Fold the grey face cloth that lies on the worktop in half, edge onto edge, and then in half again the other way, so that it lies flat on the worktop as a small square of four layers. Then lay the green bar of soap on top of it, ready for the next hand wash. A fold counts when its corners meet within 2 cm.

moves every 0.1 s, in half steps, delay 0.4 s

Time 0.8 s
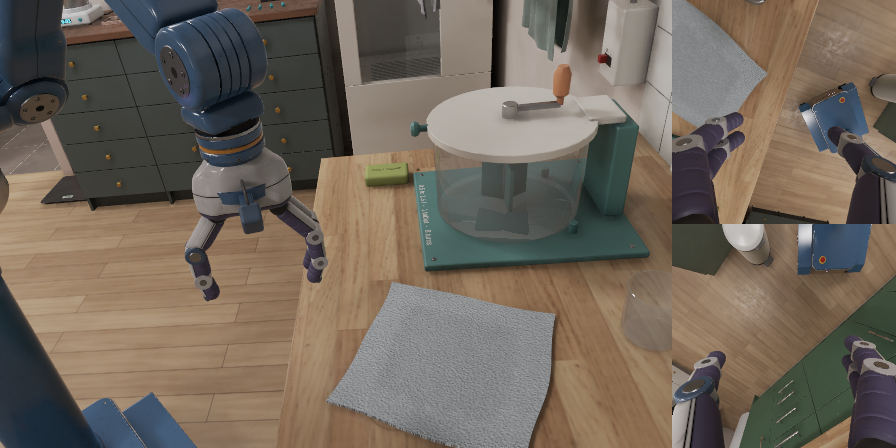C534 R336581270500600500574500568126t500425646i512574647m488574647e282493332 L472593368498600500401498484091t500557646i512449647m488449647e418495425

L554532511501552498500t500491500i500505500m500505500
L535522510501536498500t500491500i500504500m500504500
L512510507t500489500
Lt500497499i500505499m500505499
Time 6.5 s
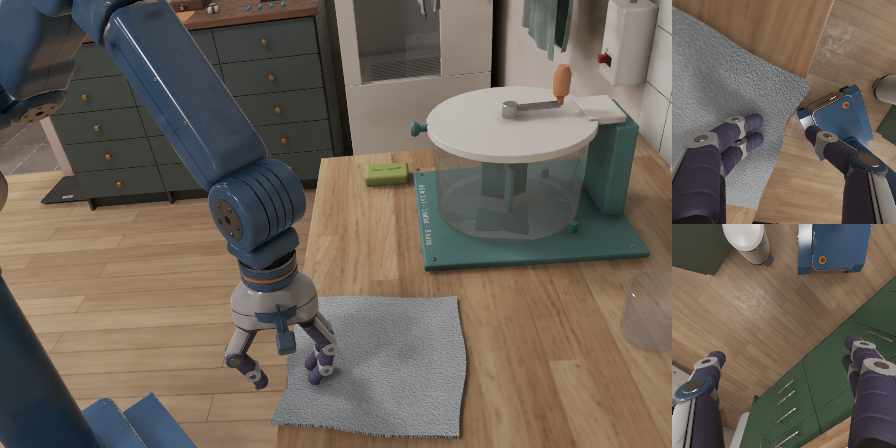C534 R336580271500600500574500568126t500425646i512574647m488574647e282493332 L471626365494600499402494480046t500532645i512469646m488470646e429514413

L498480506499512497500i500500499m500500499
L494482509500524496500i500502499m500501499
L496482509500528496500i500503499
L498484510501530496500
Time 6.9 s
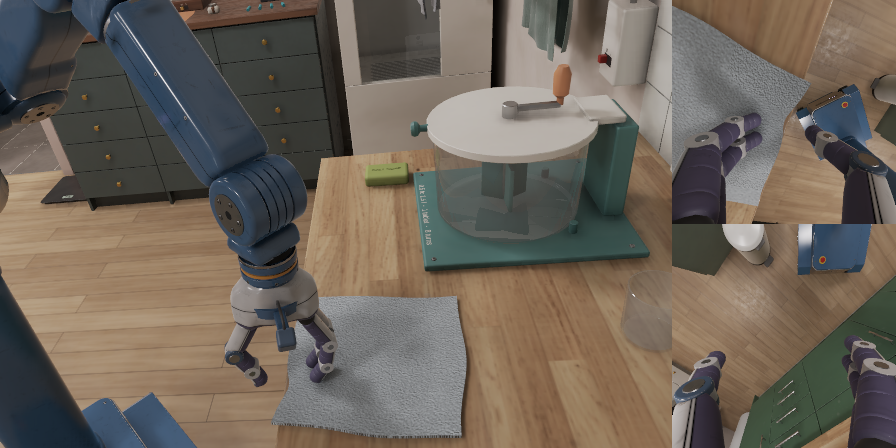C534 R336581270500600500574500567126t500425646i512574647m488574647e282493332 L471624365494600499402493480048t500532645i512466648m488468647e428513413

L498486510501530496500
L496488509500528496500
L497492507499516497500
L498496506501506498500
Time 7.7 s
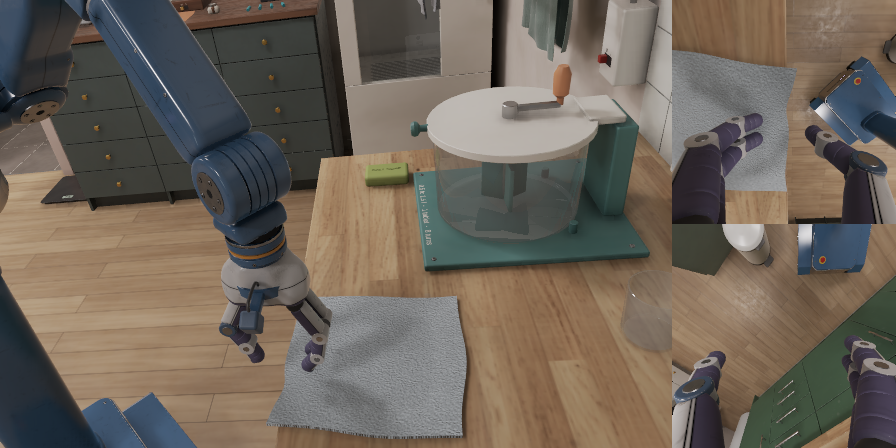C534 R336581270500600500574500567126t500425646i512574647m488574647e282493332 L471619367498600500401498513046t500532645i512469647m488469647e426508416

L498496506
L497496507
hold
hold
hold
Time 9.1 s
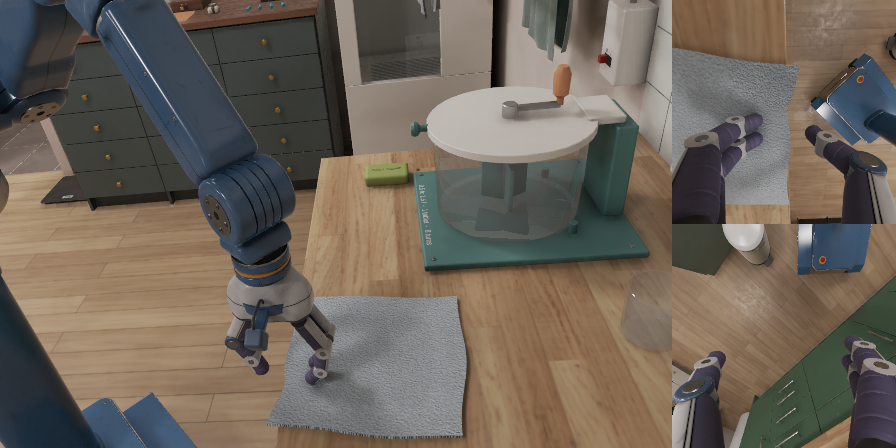C534 R336581270500600500574500568126t500425646i512574647m488574647e282493332 L471626367498600500401498514046t500532645i512469647m488469647e427511414

L491508505496500477500t500496500i500505500m500505500
L498506506497500480500t500496500
L501502507498500484500t500496500i500505500
L502502505498500488500t500496500i500505500m500505500
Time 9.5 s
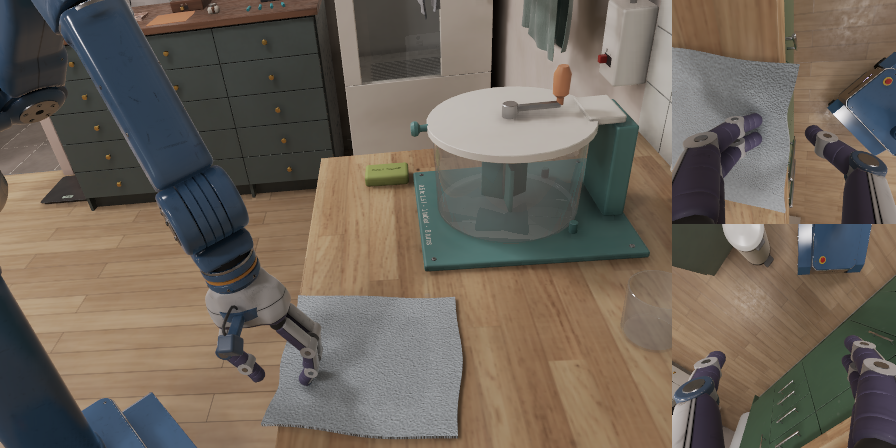C534 R336581270500600500574500567126t500425646i512574647m488574647e282493332 L468628367517598498402517514047t500532645i512468647m488468646e421507411

L505500504500500494500t500496500i500505500m500505500
L507498505502500505500t500496500i500505500m500505500
L507494505502500516500t500496500i500505500m500505500
L507494505503498525500t500496500i500505500m500505500
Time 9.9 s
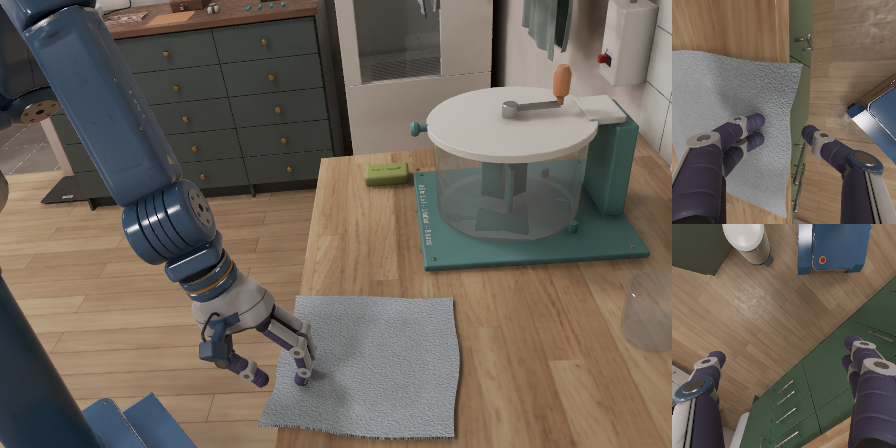C534 R336581270500600500574500567126t500425646i512574647m488574647e282493332 L468629367532595495406532513039t500528645i512472647m488471646e415505408

L507494505503500529500t500496500i500505500m500505500
L507494503504500532500t500496500i500505500m500505500
L507494503504500532500t500496500i500505500m500505500
L506496502504500523500t500496500i500505500m500505500
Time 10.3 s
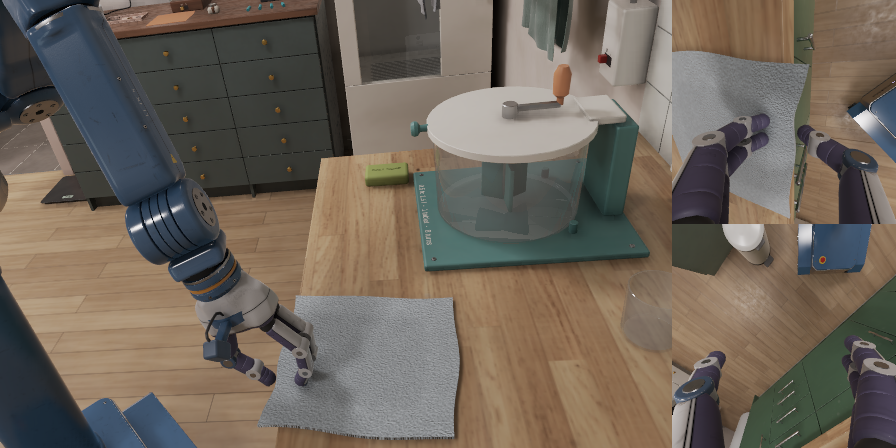C534 R336581270500600500574500567126t500425646i512574647m488574647e282493332 L469628367529596496405529513029t500523645i512477647m488476646e417506409

L503498503503500514500t500496500i500505500m500505500
L503500503501500507500t500496500i500505500m500505500
L505500504t500496500i500506500m500505500
L507500505t500496500m500505500
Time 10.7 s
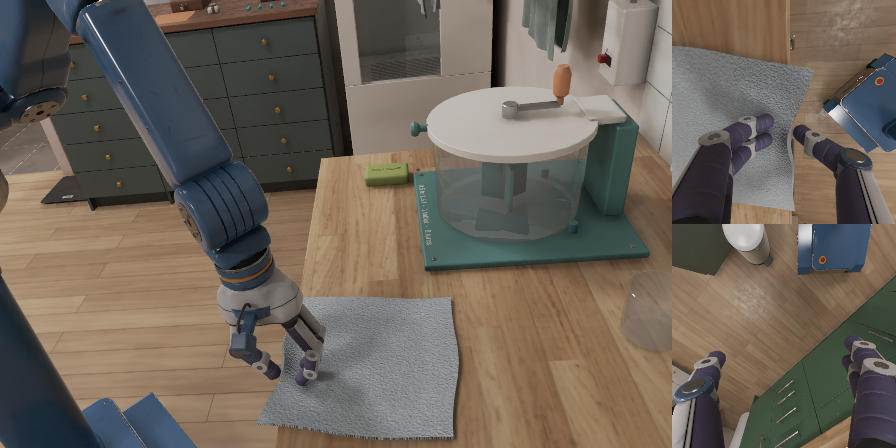C534 R336581271500600500574500568126t500425646i512574647m488574647e282493332 L471627367507600499401507514020t500518645i512482647m488480647e425509413

L507502505t500495500i500507499m500505500
L505502504t500499499i500507499m500505500
L503498503502500501500t500499499i500502499m500505500
L503486503502500505500i500502499m500505500
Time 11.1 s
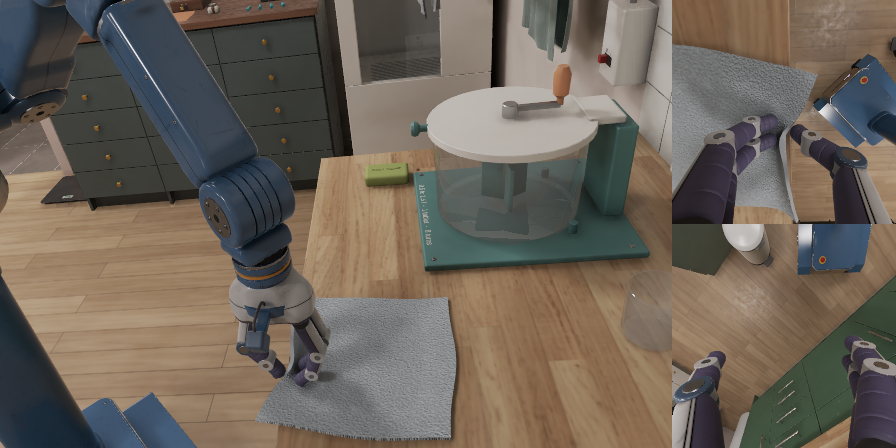C534 R336581270500600500574500567126t500425646i512574647m488574647e282493332 L472626367500600499401500514013t500516646i512485647m488485646e428512414

L505472504503498510500m500505500
L511460504502498512500m500505500
L516456504503500514500m500505500
L527454502502500512500m500506500
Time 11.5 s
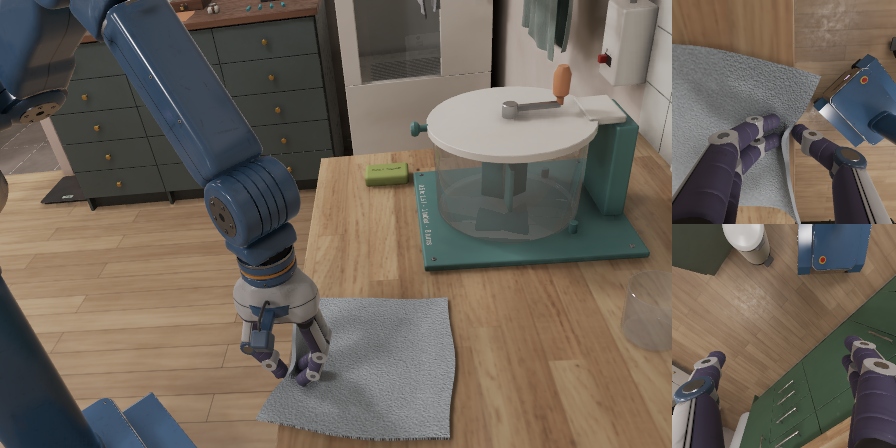C534 R336581270500600500574500567126t500425646i512574647m488574647e282493332 L473626367500600500401500514011t500517647i512488648m488490647e428512414

L539454501503500510500t500495498i500505498m500502498
L551458497t500492497i500508497m500503497
L559468498t500492497m500502498
L562482501500498494500
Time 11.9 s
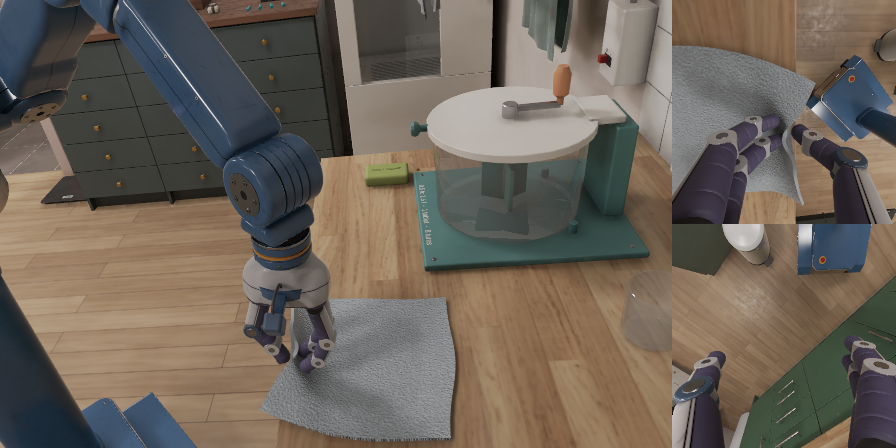C534 R336581270500600500574500568126t500425646i512574647m488574647e282493332 L475619366491600501401491514009t500517646i512486648m488496647e430513416

L561500503500500485500
L557516504499500480500i500501500
L549530507499500480500
L538540507500500478500
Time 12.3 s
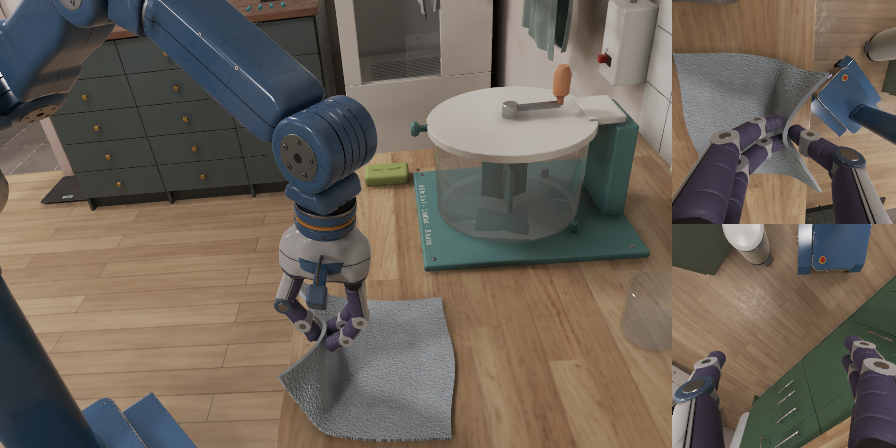C534 R336581270500600500574500568126t500425646i512574647m488574647e282493332 L487611365486599502402486514001t500513645i512492645m488498646e434519416

L527546509500500478500
L518546509499500476500
L509544510498500478500
L498540510497500486500
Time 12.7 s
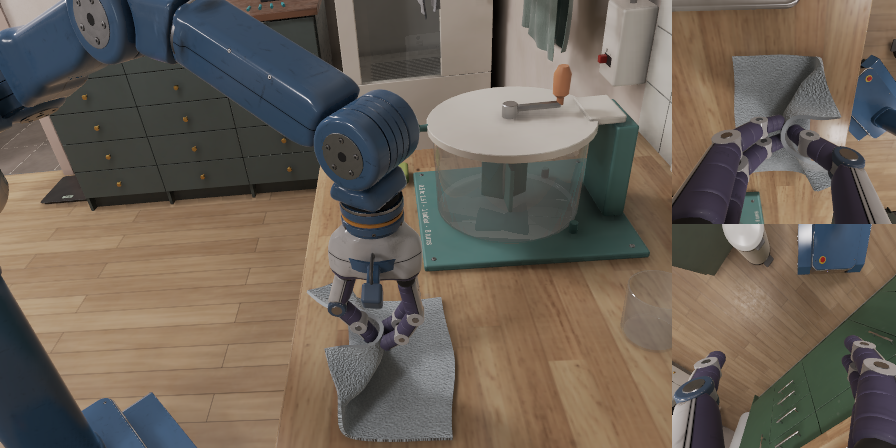C534 R336581270500600500574500568126t500425646i512574647m488574647e282493332 L502612363499600501401499514000t500512644i512493645m488497646e438529413

L491538511
L488528514503498499500
hold
L483508515502500501500
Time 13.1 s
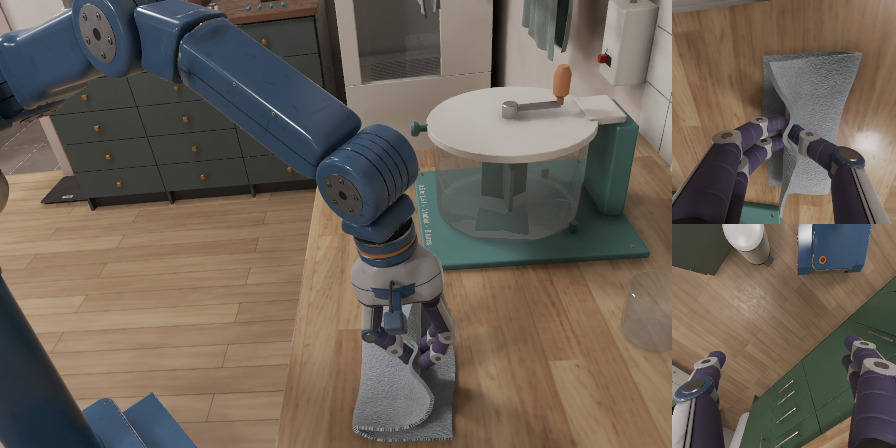C534 R336581270500600500574500568126t500425646i512574647m488574647e282493332 L510620362516599499402516514000t500512644i512493645m488497646e438531412

hold
hold
hold
hold
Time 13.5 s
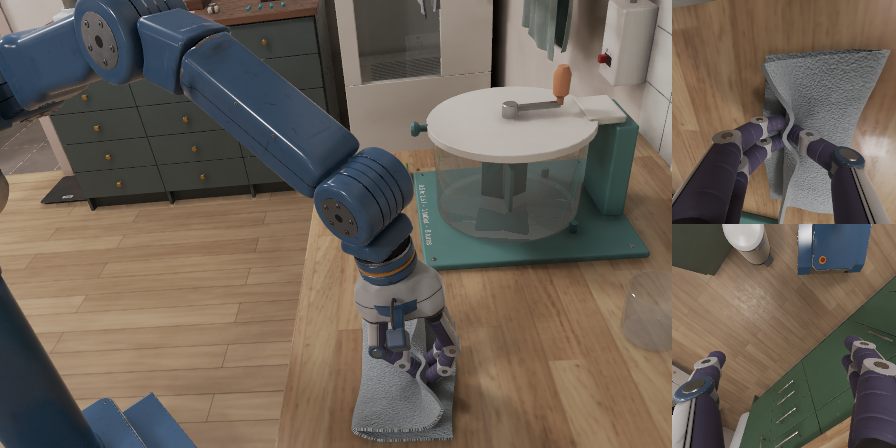C534 R336581270500600500574500568126t500425646i512574647m488574647e282493332 L512624361520598498403520513000t500512644i512494645m488497646e438533412

hold
L482510517
hold
L482510517t500498499i500499500m500500499
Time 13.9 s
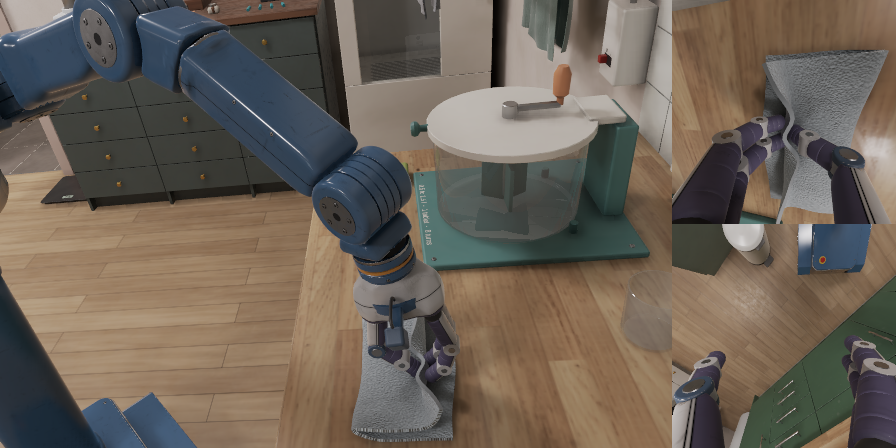C534 R336581270500600500574500568126t500425646i512574647m488574647e282493332 L512624361520598497403521514000t500512644i512493645m488497646e438532412

L482508517t500501500i500495501m500494500
L482506517t500507501i500489501m500486500
L485506516t500505501i500492501m500489500
L485504516t500510501i500489501m500486501
L484502517t500505501i500495501m500493501
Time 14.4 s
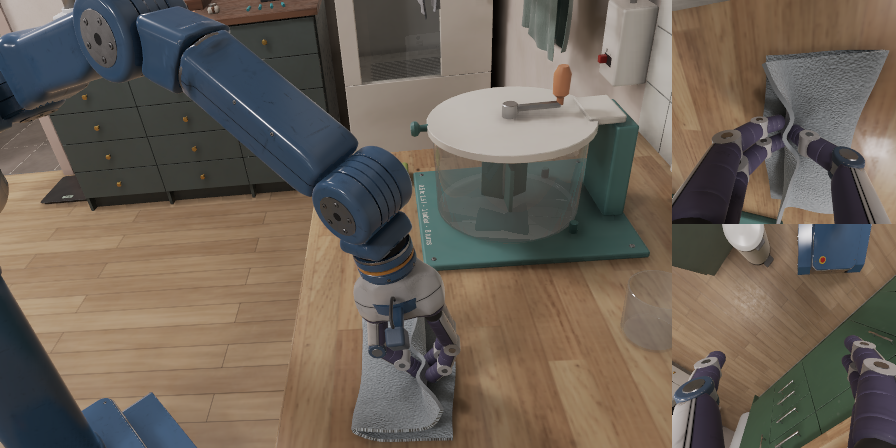C534 R336581270500600500574500568126t500425646i512574647m488574647e282493332 L512624361520598497403521514000t500512644i512493645m488497646e438532412

L484496517505500504500t500509500i500491500m500490500
L484492517t500504500i500495500m500495500
L484486517t500508500i500491500m500491500
L482480517502498505500t500504500i500495500m500496500
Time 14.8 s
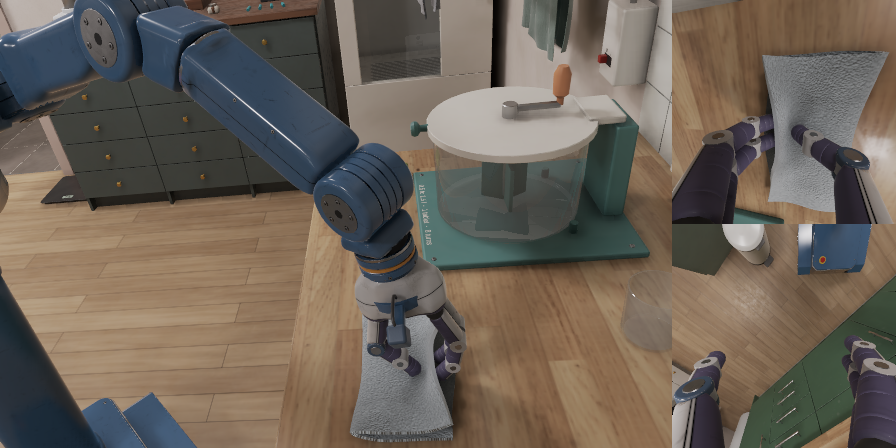C534 R336581270500600500574500568126t500425646i512574647m488574647e282493332 L512623361521598497403521514017t500518645i512484647m488484646e438532412

L475488520501480507500t500515500i500485500m500485500
L467498523501458509500t500521500i500479500m500479500
L462506525501448509500
L460506525501446509500
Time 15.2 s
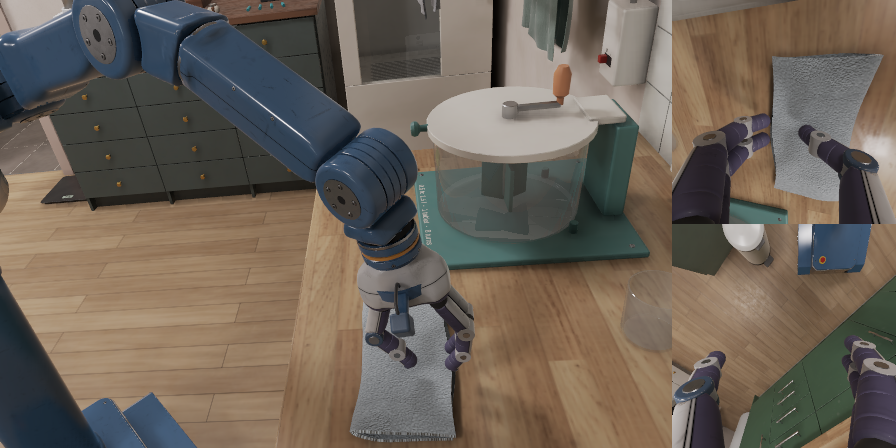C534 R336581270500600500574500568126t500425646i512574647m488574647e282493332 L513619361520598498403521514033t500526645i512476647m488476647e438531413

L462506525501444509500
L462506525500444511500
L462506524500448511500
L462506525501446509500
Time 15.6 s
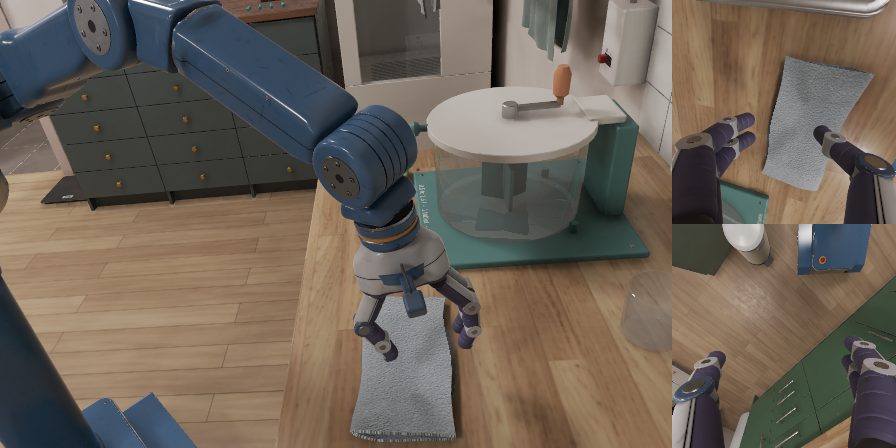C534 R336581270500600500574500567126t500425646i512574647m488574647e282493332 L512614362518598500402518489071t500545646i512457647m488457647e437529413

L462506525499446508500
L462504524499446508500
L465502523498448510500
L465502523498446510500
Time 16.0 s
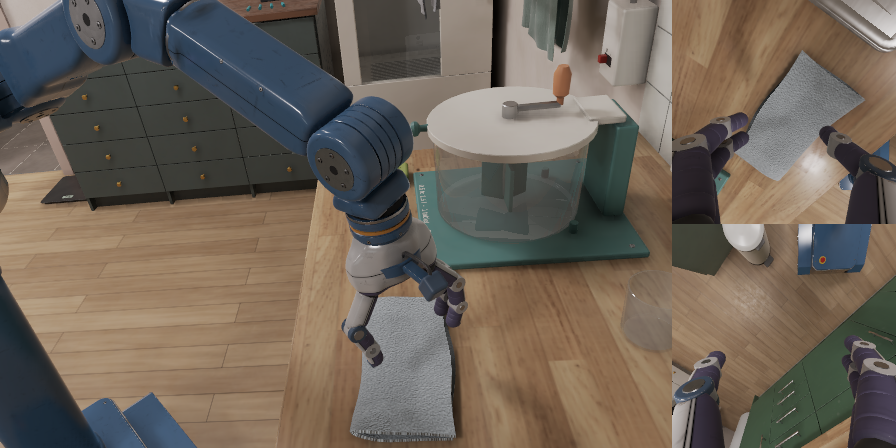C534 R336581270500600500574500568126t500425646i512574647m488574647e282493332 L508612363513599503414513451079t500548646i512453647m488453647e437527413

L467502523499446508500
L469498522499446508500
L471496518499446508500
L472496517497448507500
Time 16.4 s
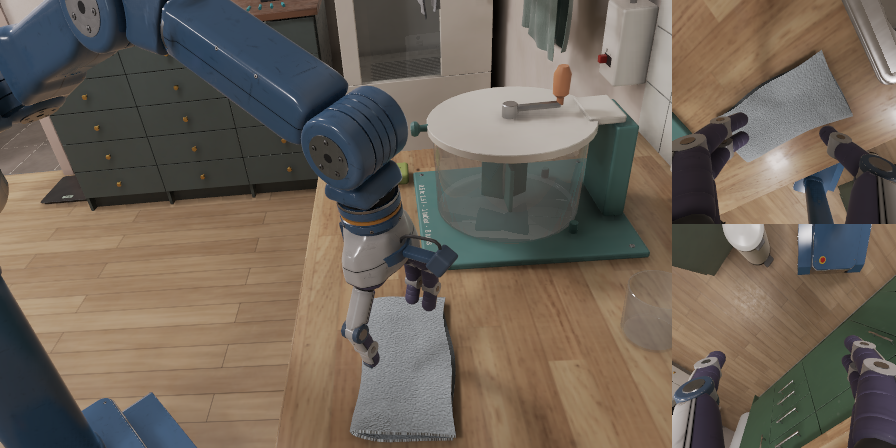C534 R336581270500600500574500568126t500425646i512574647m488574647e282493332 L504610365508600503440507421079t500549646i512453647m488453647e436524414

L478498517498466506500
L486502514501488503500
hold
L490504509
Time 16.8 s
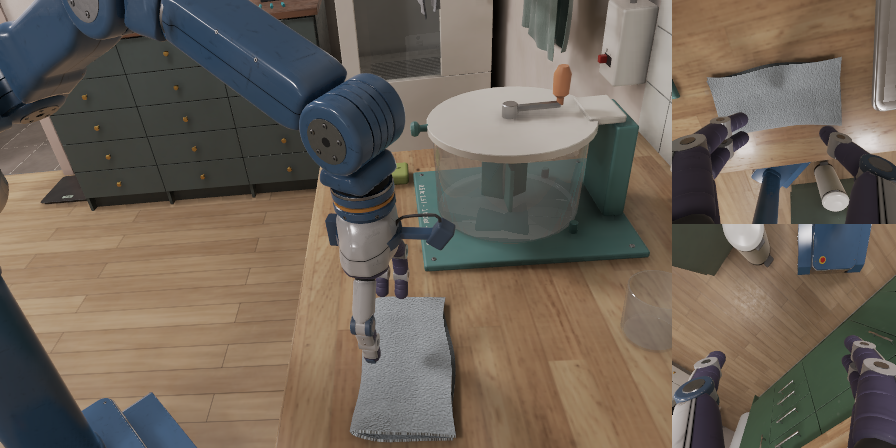C534 R336581270500600500574500567126t500425646i512574647m488574647e282493332 L500608366502600502475503403079t500549646i512453647m488453647e436521416

L490508509
L491536505
L494568500501500503500
L494576500503500503500
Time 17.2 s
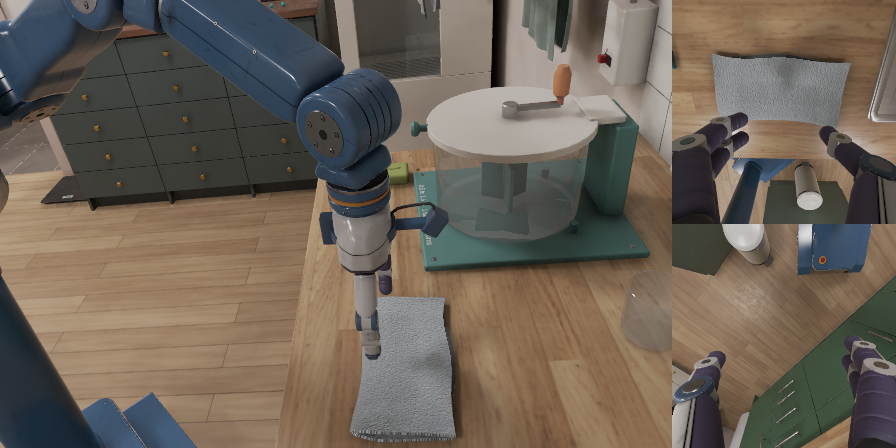C534 R336581270500600500574500568126t500425646i512574647m488574647e282493332 L499608367500600501490501401079t500549646i512453647m488453647e436520417

L494566504
L490548509
L484534513
L481518516500510500500
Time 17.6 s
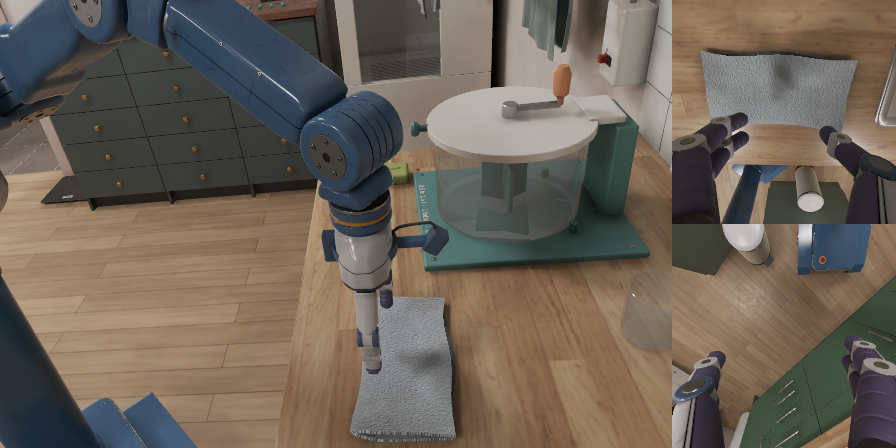C534 R336580271500600500574500568126t500425646i512574647m488574647e282493332 L499615366499600502490501401079t500549646i512453647m488453647e437525415

L480508518499520502500
L480504518501528503500
L482504517502530501500t500501500
L482502519502534501500i500499499
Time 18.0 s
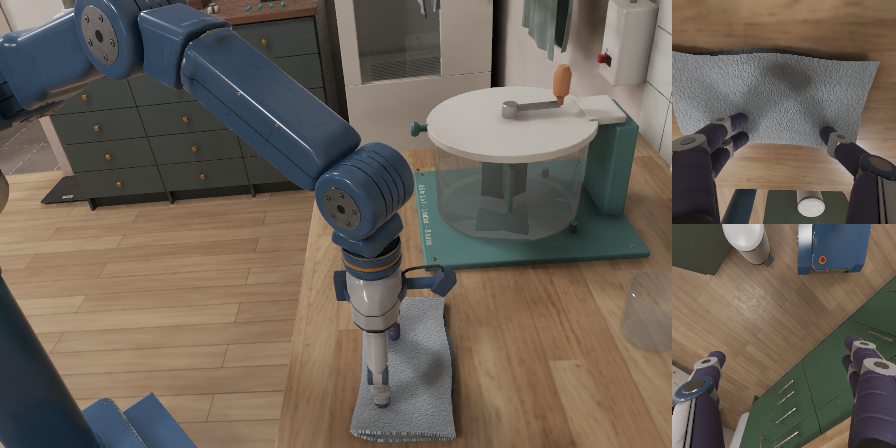C534 R336581270500600500574500568126t500425646i512574647m488574647e282493332 L500625365499600502490502401079t500549646i512453647m488453647e438532413

L481500520502538501500
L481498520500544500500
L480498522500548500500
L482498523500550500500
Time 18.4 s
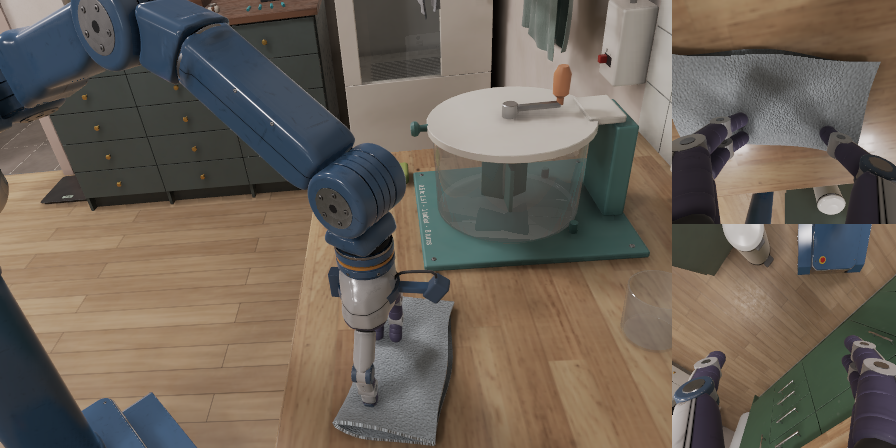C534 R336581270500600500574500568126t500425646i512574647m488574647e282493332 L498625365500600501471501404079t500549646i512453647m488453647e438529414

L487498523500552500500i500500501
L487498523501554498500
L488498523501554498500
L491498522502552501500
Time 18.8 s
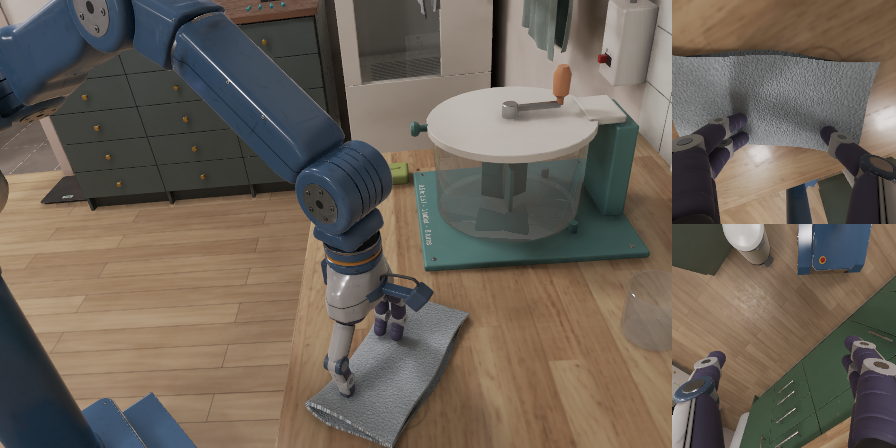C534 R336581270500600500574500568126t500425646i512574647m488574647e282493332 L495625368500600501442501419080t500549646i512452646m488453647e437525416

L492498520502550501500
L493498519500546500500
L493498517500542500500
L495498517500536500500t500499500
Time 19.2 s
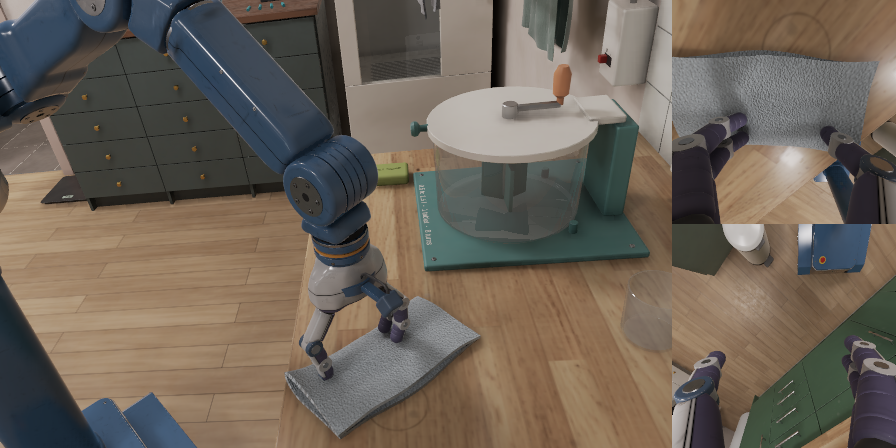C534 R336581270500600500574500568126t500425646i512574647m488574647e282493332 L493625372501600500415501447080t500549646i512452647m488453647e437520419

L496498516501532498500i500501499
L496498516503530499500
L497498514502526501500
L498496510500516500500
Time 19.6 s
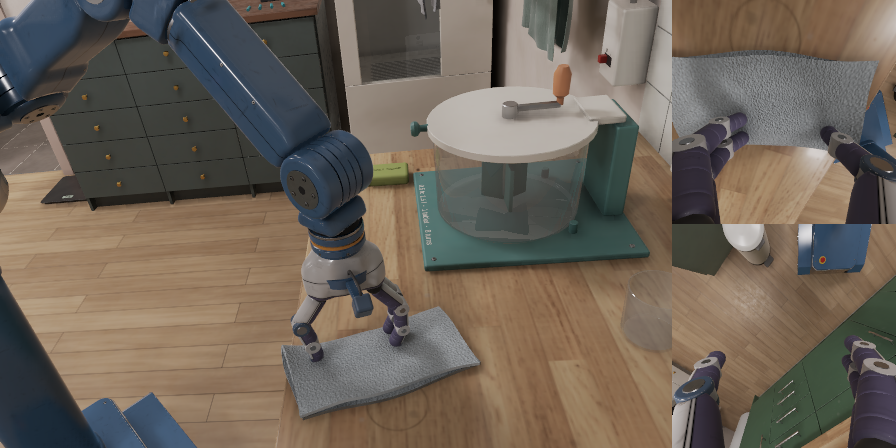C534 R336581270500600500574500568126t500425646i512574647m488574647e282493332 L492625375501600500402501481080t500549646i512452647m488453647e437519421

L498490506
L498480506i500500501
L493470506t500496500i500506501m500505500
L471470497t500489500i500513501m500512500
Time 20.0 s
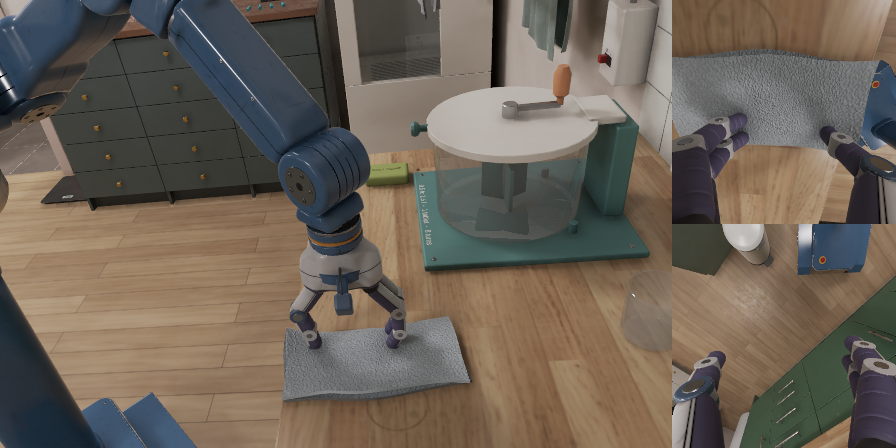C534 R336581270500600500574500567126t500425646i512574647m488574647e282493332 L491625377501600500400501503079t500549645i512452646m488453647e438518423

L445474486501500503500t500489500i500512500m500512500
L428476482500500504500t500491500i500512500m500512500
L424476480500500504500t500496500i500505500m500505500
L433480484500498504500t500495500i500504500m500505500
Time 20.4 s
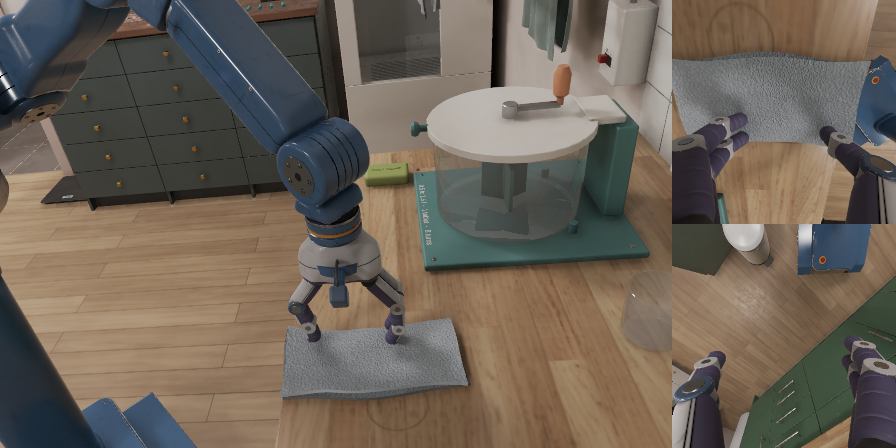C534 R336581270500600500574500567126t500425646i512574647m488574647e282493332 L491622377501600500400501506078t500548645i512453647m488453647e437515424

L448484490500498504500t500495500
L471490497t500497499i500503499m500503499
L491496501t500498500i500501500m500501500
hold
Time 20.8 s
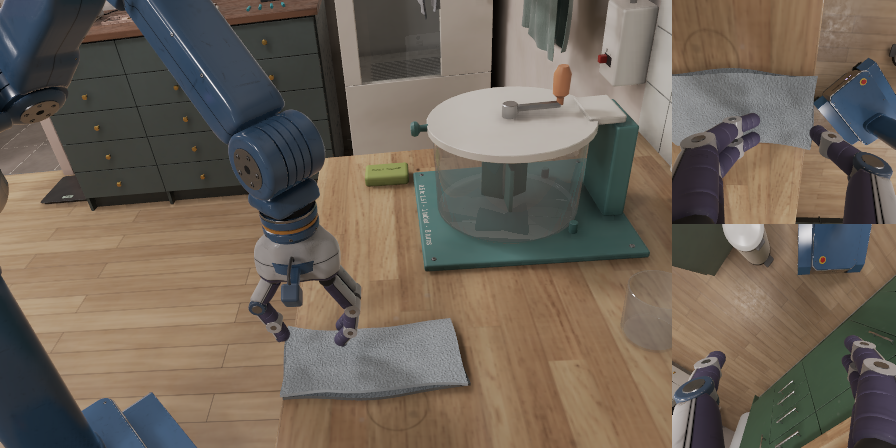C534 R336581270500600500574500567126t500425646i512574647m488574647e282493332 L478617372499600500400499506053t500537646i512467647m488466647e430508422

hold
L497518503500498500500
L497536503500496500500
L497536503
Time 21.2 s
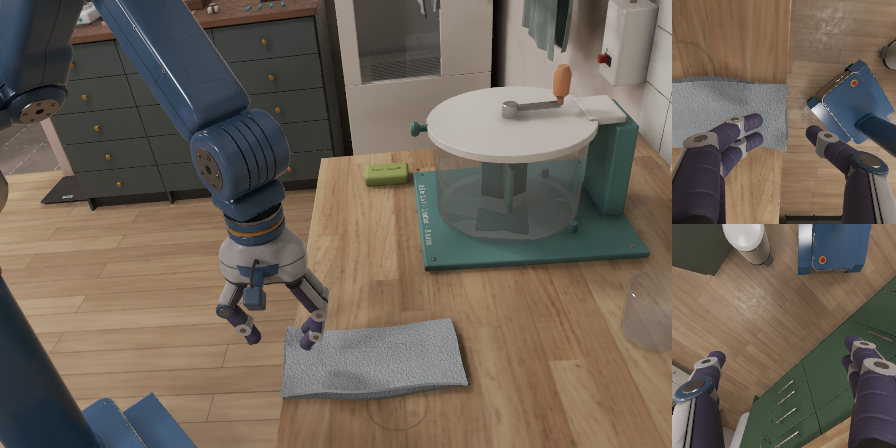C534 R336581270500600500574500567126t500425646i512574647m488574647e282493332 L471615370497600500400497506047t500533645i512469646m488469646e425505420

L499530504
L499522504
L498516506499500497500
L491512505500500485500
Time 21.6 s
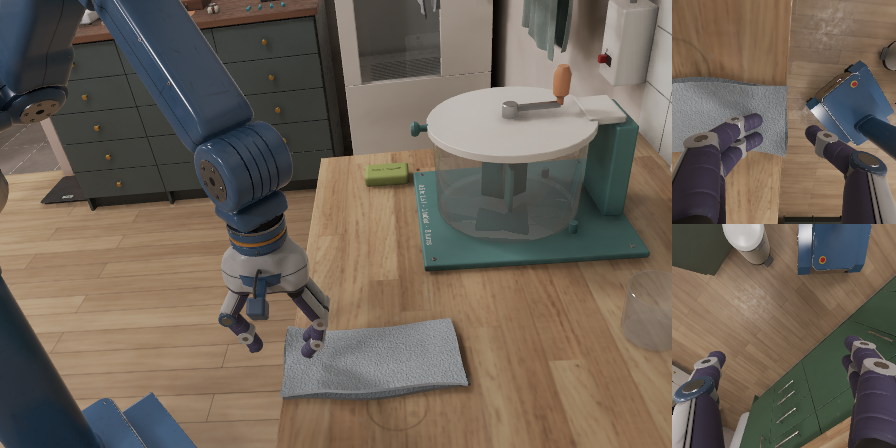C534 R336581270500600500574500567126t500425646i512574647m488574647e282493332 L470619370497600500400497504047t500532646i512469647m488469647e427507418

L485510505499498471500
L481508505499500470500
L483506506499500471500t500499500i500501500m500501500
L489508506500500468500t500495499i500504499m500504499
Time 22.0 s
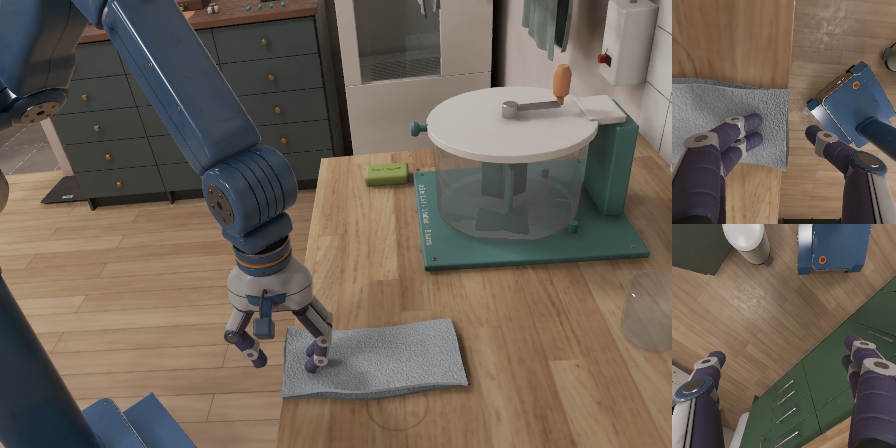C534 R336581270500600500574500568126t500425646i512574647m488574647e282493332 L471625370497600500400497504047t500532646i512469647m488469647e428510416

L493510506499500465500t500496500i500505500m500504500
L496508505500500468500i500503500m500503500
L498506506500498474500t500497500i500504500m500504500
L502504505499498482500t500499500i500501500m500501500
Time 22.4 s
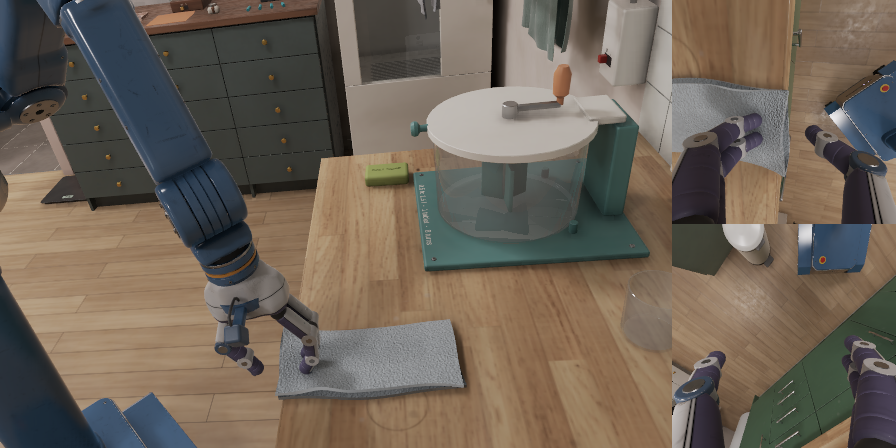C534 R336581270500600500574500567126t500425646i512574647m488574647e282493332 L468627370518598499402518504047t500532646i512468647m488468647e421505413

L506500507498500488500t500496499i500504499m500503499
L506498507499500502500t500496500i500505500m500505500
L506494507499500513500t500496500i500505500
L507492505501500520500t500496500i500504500
